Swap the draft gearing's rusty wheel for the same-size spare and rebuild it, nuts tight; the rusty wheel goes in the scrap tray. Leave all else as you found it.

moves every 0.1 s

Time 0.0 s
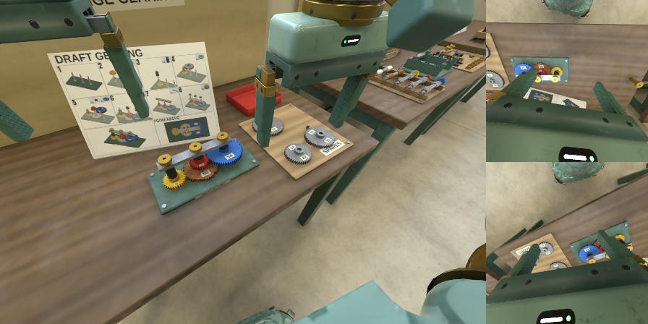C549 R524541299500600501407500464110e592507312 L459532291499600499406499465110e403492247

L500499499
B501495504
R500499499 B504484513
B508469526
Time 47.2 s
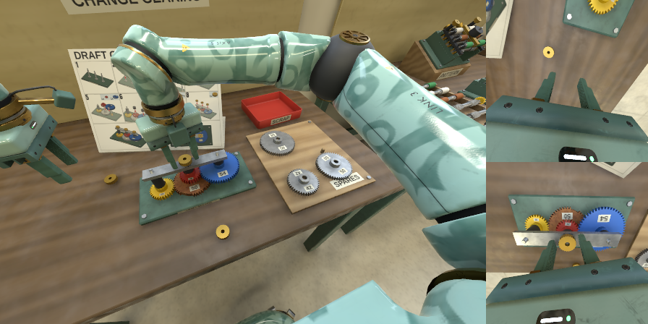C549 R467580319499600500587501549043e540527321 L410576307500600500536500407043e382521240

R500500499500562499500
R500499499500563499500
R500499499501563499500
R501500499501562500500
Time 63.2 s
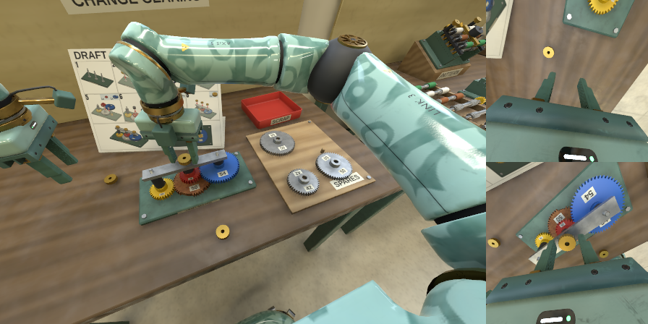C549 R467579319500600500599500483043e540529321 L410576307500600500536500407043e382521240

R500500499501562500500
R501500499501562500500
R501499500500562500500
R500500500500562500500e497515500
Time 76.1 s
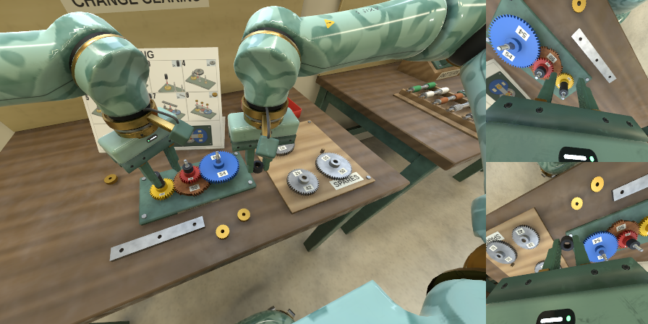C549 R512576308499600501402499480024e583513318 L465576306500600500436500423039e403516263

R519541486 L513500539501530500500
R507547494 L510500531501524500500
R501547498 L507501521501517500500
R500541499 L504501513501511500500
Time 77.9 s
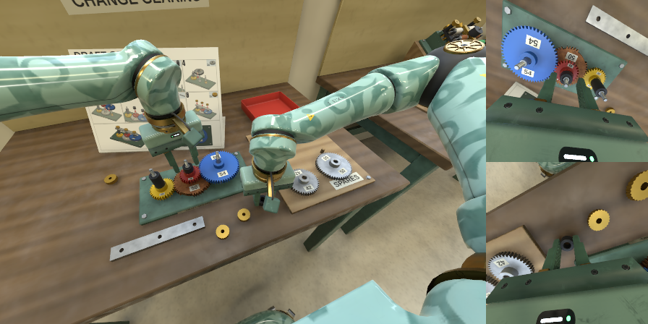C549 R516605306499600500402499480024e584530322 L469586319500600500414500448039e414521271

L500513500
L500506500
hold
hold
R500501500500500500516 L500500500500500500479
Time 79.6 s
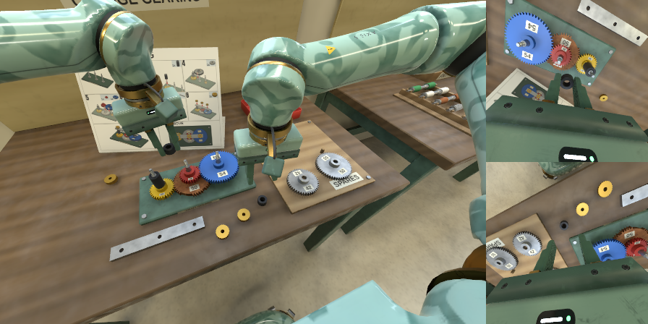C549 R512578307500600500402500480045e583516319 L459573322501600500415501448023e410514267

R457483512500500500500 L448500515500499501500
R452494513 L447500515500499501500
R451500514 L448500514500499501500
R450500514 L449501513500499500500
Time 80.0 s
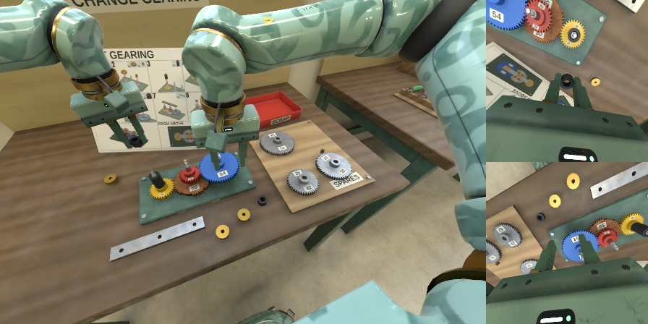C549 R493574312500600500402500480045e564513321 L437573328500600500415500447023e404515263

R452500513 L453512512500498500500
R454501513 L460524511
R462501511 L476539507500499501500
R469501509 L491547503500499501500
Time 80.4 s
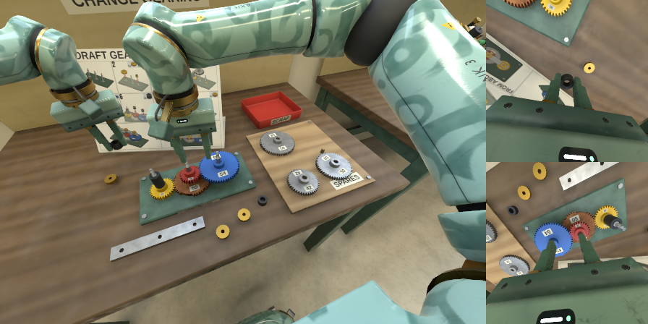C549 R474574317501600500402501480045e546513319 L421583333501600499416500445023e401521263

R479501506 L499548500
R487501504 L501543499501499500500
R494500502 L501534499501499500500
L501525499
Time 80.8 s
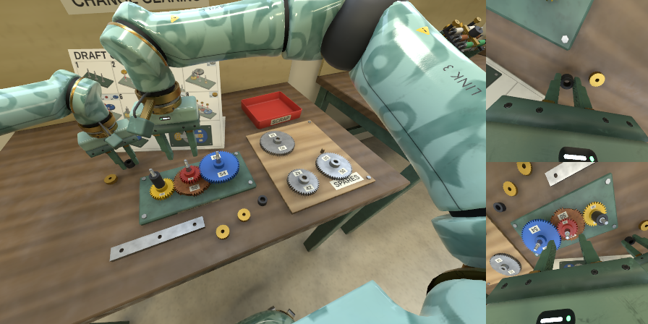C549 R468574319500600500402500480045e540514318 L420601333501600500417500444023e400531264

L501516499
L500511499
L500505500
hold
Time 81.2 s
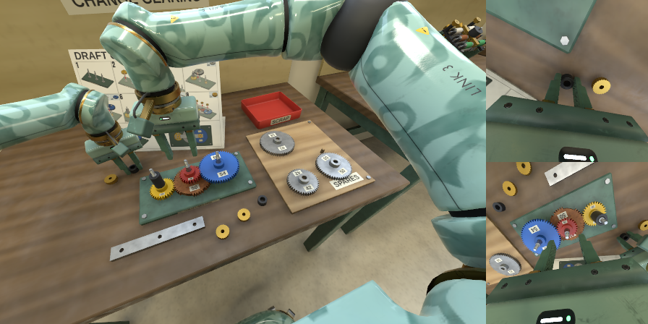C549 R467574320500600500402500480045e540514318 L420606333501600500417500444023e400534265

hold
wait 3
R500500501
hold
hold
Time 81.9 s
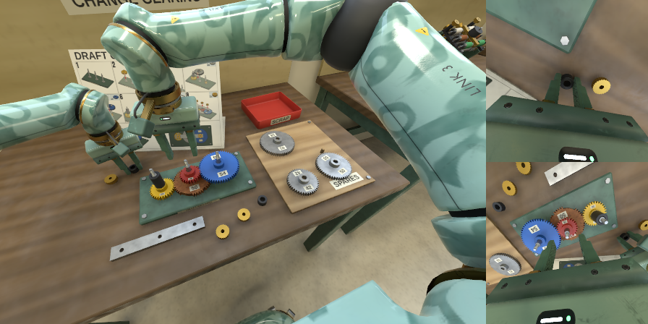C549 R467574320500600500402500480045e540514318 L420606333500600500417500444023e400534265

hold
R500507500
R500515500
R500524500
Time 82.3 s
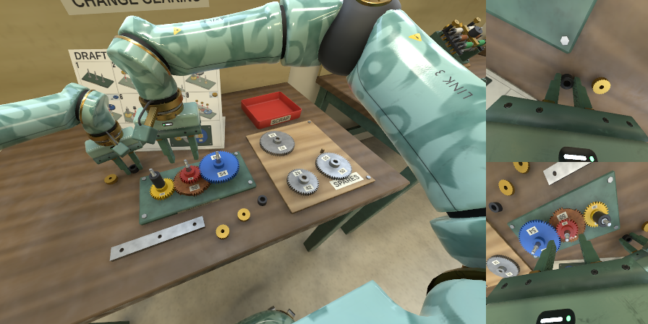C549 R467578320500600500402500480045e540516319 L420606333500600500417500444023e400534265

R500527501
R500527500
R500523500
R500516500
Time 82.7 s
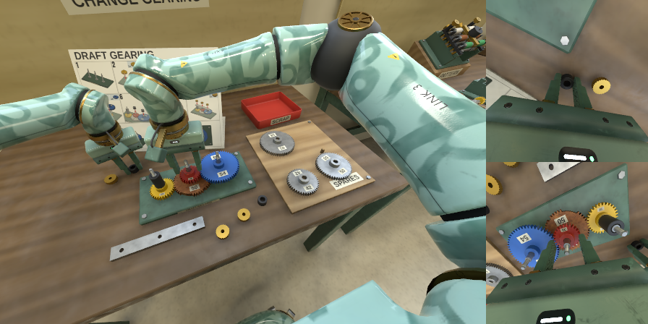C549 R467589320500600500402500480045e539522320 L420606333500600500417500444023e400534265

R500510500
hold
R500501500
R500500500
R500500500500500500473 L500503499500500500516
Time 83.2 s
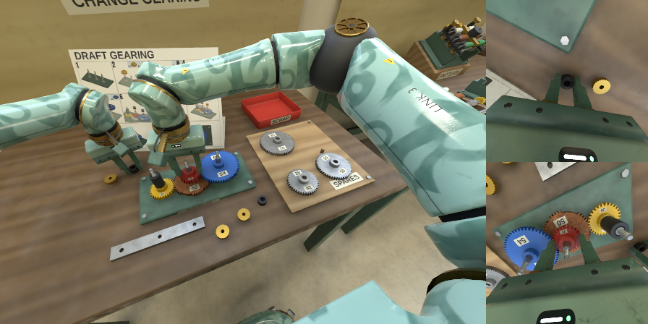C549 R467591320500600500402500480045e539524320 L420606333500600500417500444023e400534265

hold
hold
L500500500
R500494500 L500495500
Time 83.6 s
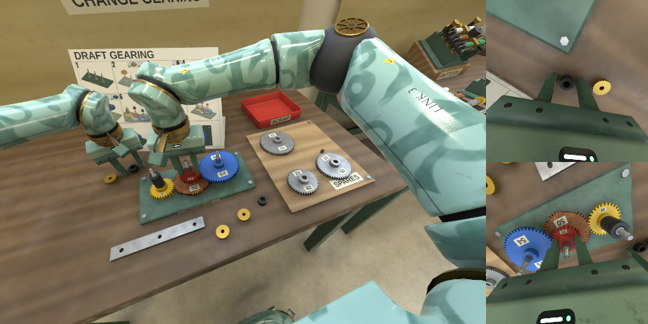C549 R467591320500600500402500480029e539524320 L420607333500600500417500444039e400534265

R500485500 L500485500
R500475499 L501471500
R501467500 L501457499
R501464500 L503450499500501500500
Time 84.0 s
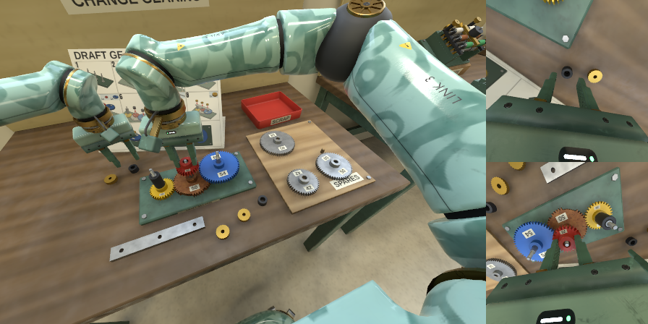C549 R468580320500600500402500480029e540519319 L420593333500600500417500444039e400528264

R501464500 L507448499
R508469503500501500500 L519454498500501500506
R521478508500502500500 L535466496
R535488514500503500500 L547481495500501500500e514493509
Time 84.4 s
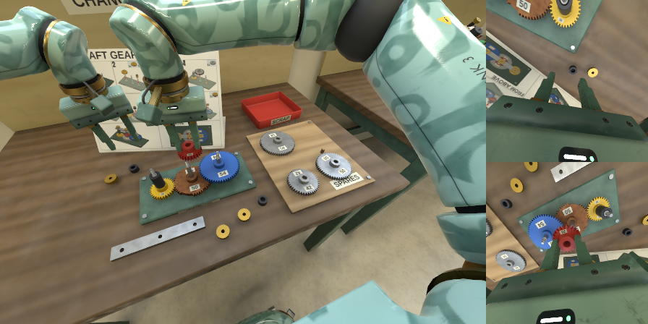C549 R473570323500600500402500482029e544512318 L431577332500600500417500445045e403518264

R545495519500504500500 L553492495e516498511
R549498521500504500500 L554498494500501500500
R551499522500504500500 L555499494500502500500
R551499521500504499500 L555499494
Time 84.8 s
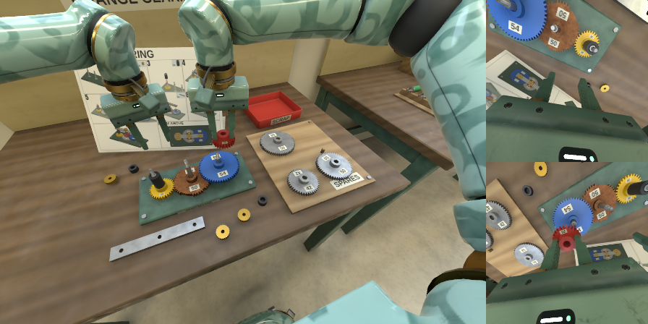C549 R493569332499600500401499488029e563511320 L453575329499600500415500447045e411516268

R551500521500504499500 L555500494500501499500
R550500521500504499500 L554500494500501499500
R551499521500504500500 L553500494
R550499521500504500500 L548499495500501500500
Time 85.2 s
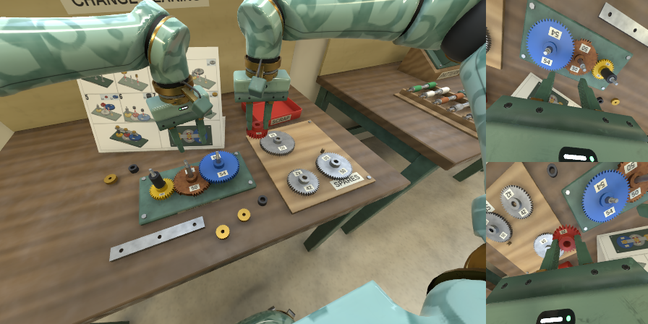C549 R514569341499600500400499493029e581512318 L475576327500600500415500448045e423516274

R550499521500504499500 L541499495
R550499521500504499500 L530499496500501499500
R550499521500504499500 L519499497
R550499522500504500500 L511499498
